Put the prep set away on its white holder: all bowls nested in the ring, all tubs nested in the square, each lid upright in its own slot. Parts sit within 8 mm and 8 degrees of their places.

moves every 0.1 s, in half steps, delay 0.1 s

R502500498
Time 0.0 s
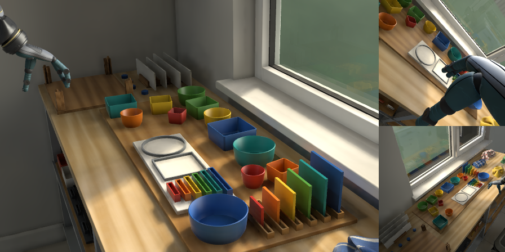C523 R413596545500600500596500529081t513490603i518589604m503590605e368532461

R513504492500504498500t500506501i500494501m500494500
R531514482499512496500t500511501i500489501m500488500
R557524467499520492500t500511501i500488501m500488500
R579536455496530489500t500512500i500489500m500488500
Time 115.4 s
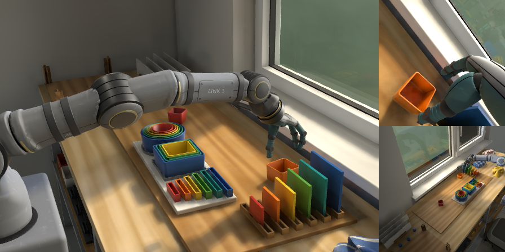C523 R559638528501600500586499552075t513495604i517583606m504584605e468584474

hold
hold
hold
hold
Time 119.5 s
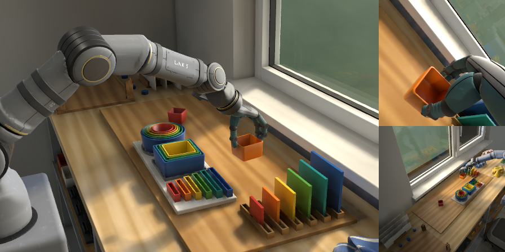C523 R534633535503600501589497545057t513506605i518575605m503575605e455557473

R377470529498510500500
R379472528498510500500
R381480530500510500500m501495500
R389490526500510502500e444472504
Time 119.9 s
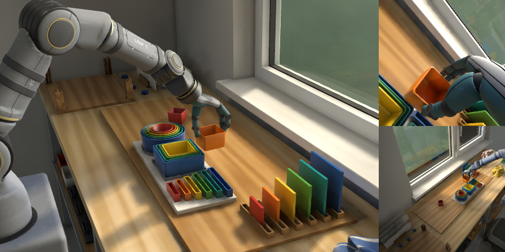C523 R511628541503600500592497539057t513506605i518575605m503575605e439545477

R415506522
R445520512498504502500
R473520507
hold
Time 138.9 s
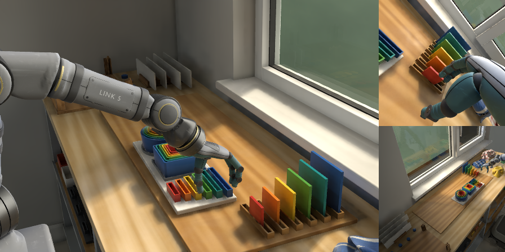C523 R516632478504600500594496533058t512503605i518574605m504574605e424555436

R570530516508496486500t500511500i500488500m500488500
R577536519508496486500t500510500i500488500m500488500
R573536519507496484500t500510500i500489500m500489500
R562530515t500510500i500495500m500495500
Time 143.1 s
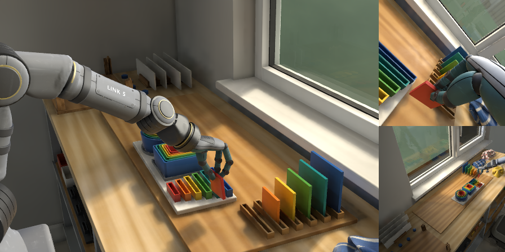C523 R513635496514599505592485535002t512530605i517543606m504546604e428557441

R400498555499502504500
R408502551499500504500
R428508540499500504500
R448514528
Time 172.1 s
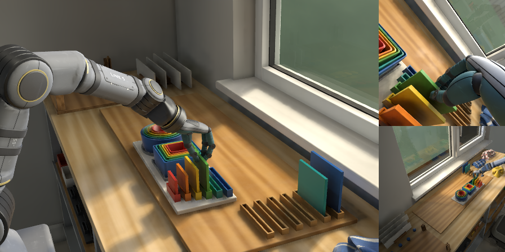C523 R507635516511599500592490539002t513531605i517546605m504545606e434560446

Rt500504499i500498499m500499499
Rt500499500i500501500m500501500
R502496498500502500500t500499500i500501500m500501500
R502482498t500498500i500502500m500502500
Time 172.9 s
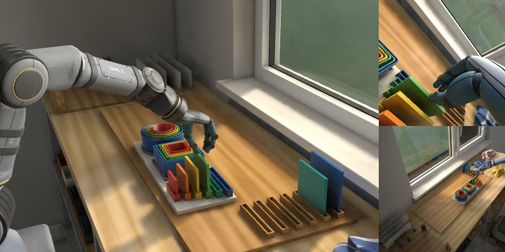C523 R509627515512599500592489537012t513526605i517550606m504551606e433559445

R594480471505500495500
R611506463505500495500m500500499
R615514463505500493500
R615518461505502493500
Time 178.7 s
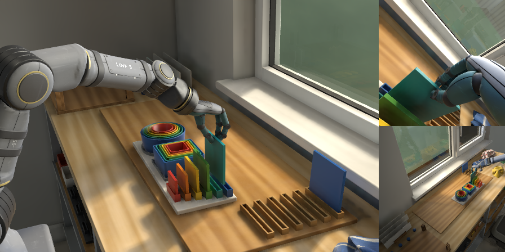C523 R514623516515599506592484535003t513532604i518546605m504547605e435559445

hold
hold
hold
hold
hold
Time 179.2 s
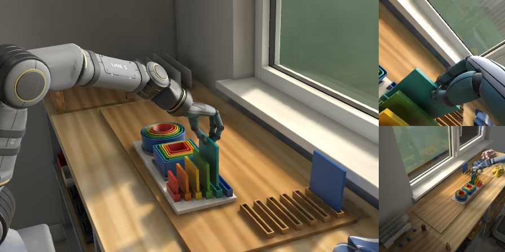C523 R512624517514599506592484535003t513532604i518546605m504547605e434559445

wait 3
R504502499502506498500
R504506499501508496500
R504514499501508496500
R502520500
R502524498
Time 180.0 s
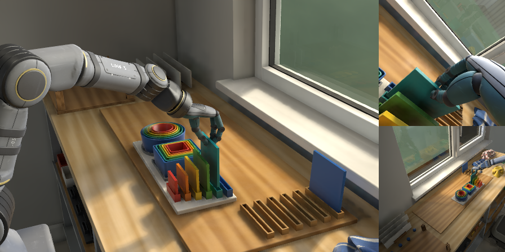C523 R513625517517598506593482531003t513532604i518546605m504547605e434559446

R500524500
R500524498t502513495
R500522498
R500514500
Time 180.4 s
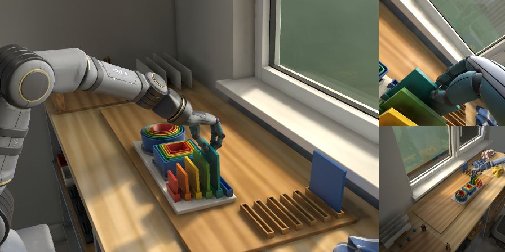C523 R513630517517598506594482531003t513532604i518546605m504547605e435560447

hold
hold
R502500498
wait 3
Rt501507498i500495498m500498499
R502500500500502500500t500500501i500499500m500499500
Rt500499500i500501500m500501500
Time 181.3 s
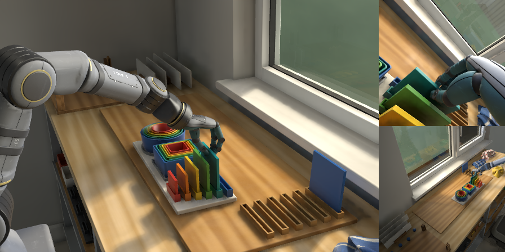C523 R513632517517598506593482531003t513532604i518546605m504547605e435560448

R502498500t500499500i500502500m500502500
R502482498t500498499i500503500m500503500
R504460497i500503500m500503500
R519434492502500498500t500496500i500504500m500504500
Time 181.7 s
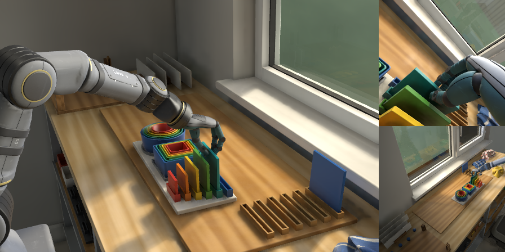C523 R513631517517598506594482530007t513529605i518548605m504549605e435560448

R541424489503498495500t500497500i500504500
R573448478503496495500e530512484
R599482472503496493500
R616508467501496494500t500499500
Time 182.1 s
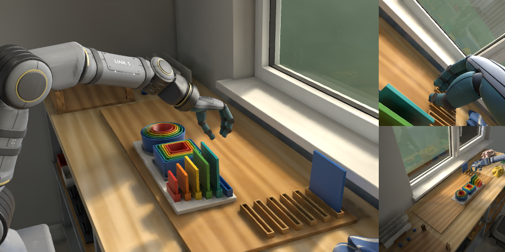C523 R519619516519598507593480531014t513526604i518553605m504553605e436560445

R620516466503496493500
R619518464503496493500
R617518464502498491500
R618518466502498491500
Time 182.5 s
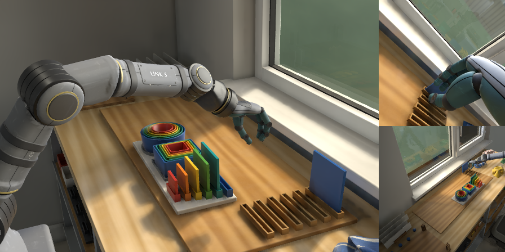C523 R541621509522597509591476533015t513525604i518553605m504553605e449568444

R618518468502496491500
R618518468502496491500
R610516470502496491500
R593514473
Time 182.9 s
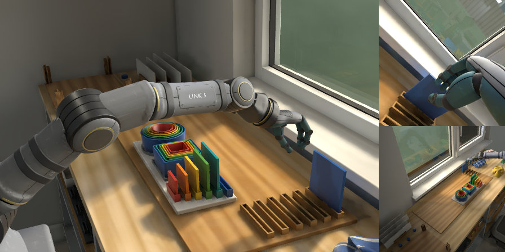C523 R563624503526596510590472534015t513525604i518553605m504553605e463582444

R569512479
R538508487
R515504495
hold
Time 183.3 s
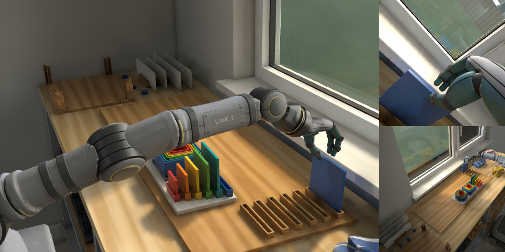C523 R577627499528595511589470535015t513525604i518553605m504553605e470598449

hold
hold
R507510503
R511520506502502498500
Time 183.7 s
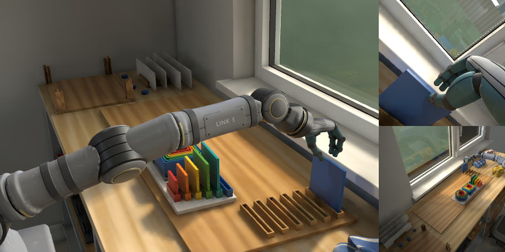C523 R577627499529595511588469535015t513525604i518553605m504553605e471599450

R509530506
R505528503
R502518500500500500500
R500508500
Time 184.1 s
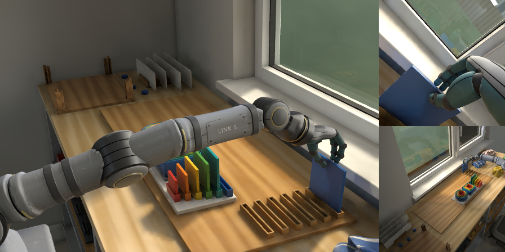C523 R579632500529595511589468534015t513525604i518553605m504553605e471602451

hold
hold
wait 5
Rt500505500i500495500m499495500
hold
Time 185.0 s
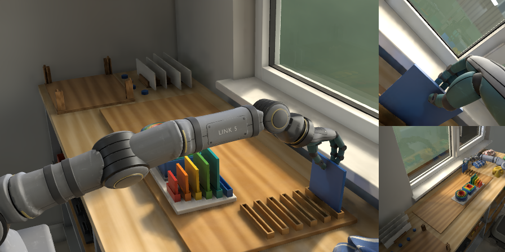C523 R579633500529595511588469534015t513525604i518553605m504553605e471602451

Ri500494500m500495500
Rt500504500i500494500m500495500
Rt500501500i500494500m500495500
Ri499498499m500499499
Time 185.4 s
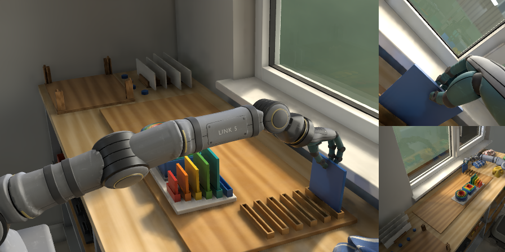C523 R579633500529595511588469534006t513529605i518547606m503548606e471602451

Rt501507498i499496498m500499499
Rt501513496i499494497m500498498
Rt502515494i499492496m500496498
Rt501513495
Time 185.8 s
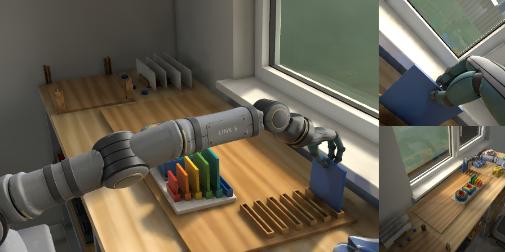C523 R579633500529595511589469534004t513531604i518546606m503547605e471602451

R498490498t501513495i499490496m501495498
R495474497
R486458501
R473446509500500502500
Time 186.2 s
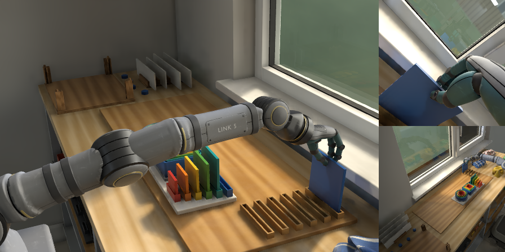C523 R578630500529595511588469534003t512531604i517546605m504547605e471601451

R449446520499500504500
R418458527497500507500e461406464
R396474531497500507500
R384486533498500509500
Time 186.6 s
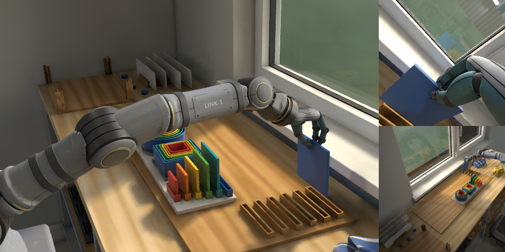C523 R567622504527596510589471535003t512531604i517546605m504547605e467589447

R384492533498500509500
R384492533496500511500
R384492535496500511500
R385492537496502511500
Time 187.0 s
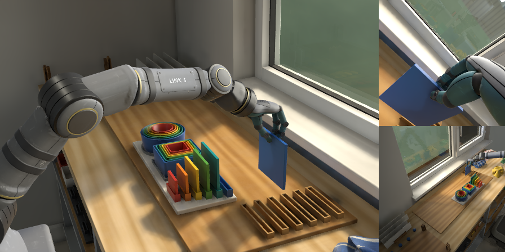C523 R546620510522597509591476535003t512531604i517546605m504547605e455572444

R389494537498502509500
R392498534498500509500
R410504529497500507500
R431510521497500507500
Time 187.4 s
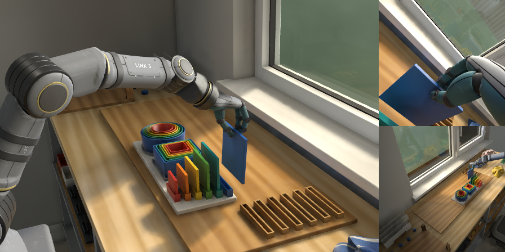C523 R525619517518598507592481535003t512531604i517546605m504547605e442564445

R458512514
R479508506
Re503500495
hold
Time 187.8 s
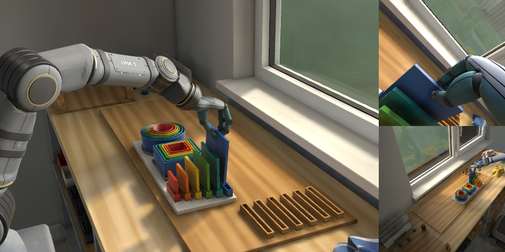C523 R517621519516599506592483535003t512531604i517546605m504547605e438561446

hold
hold
hold
R504502499502502491500
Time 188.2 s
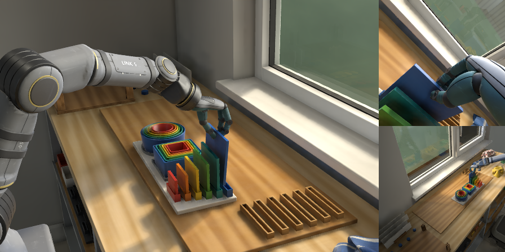C523 R517621519516599506592483535003t512531604i517546605m504547605e438561446

R506506501505504483500
R504506501503504485500
hold
hold
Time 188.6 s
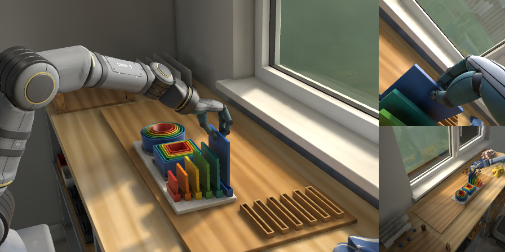C523 R518622520523597507591476532003t512531604i517546605m504547605e437561447

hold
Ri500492497m500495498
R500500500
R500508500
R500516500
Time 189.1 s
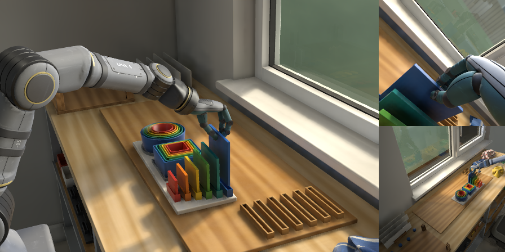C523 R518622520523597507591476532003t512531604i518546605m504547605e437561447

R500524498502500498500
R500524498
R500524498
R500522500
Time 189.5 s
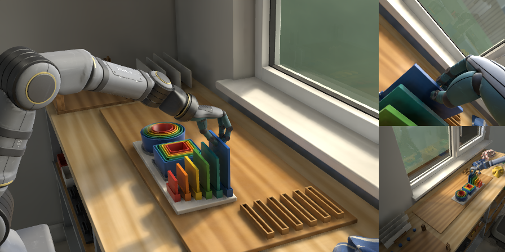C523 R518627520524597508591474532003t512531604i518546605m504547605e437561448

R502516500
hold
hold
hold
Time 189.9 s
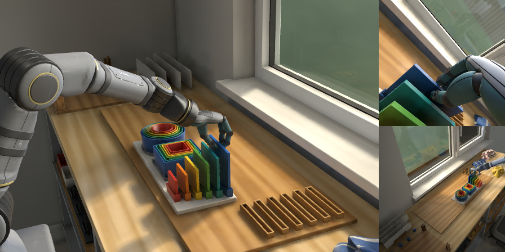C523 R518629520524597508591474532003t513531604i518546605m504547605e438561448

hold
hold
R502500498
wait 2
R502500500500502500500t501507498i500496499m500498499
Rt501500500i500499500m500499500
R502502500500502500500t500499500i500501500m500501500
R502498498t500498500i500502500m500502500
R502486498t500498500i500503500m500503500
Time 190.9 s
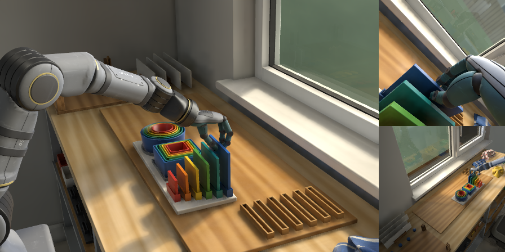C523 R518629520525597507592474531005t513529604i518547606m504547606e438562449

R500468500t500497500i500503500m500503500
R500456500t500497500i500504500m500504500
R500454500t500498500i500504500m500504500
R502468498
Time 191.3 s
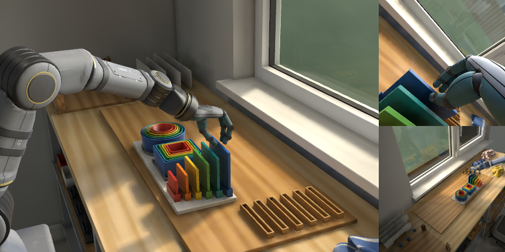C523 R518625520525597507592474531011t512527604i518550606m504551605e437561448

R502484498
R502496498t500499500
hold
hold
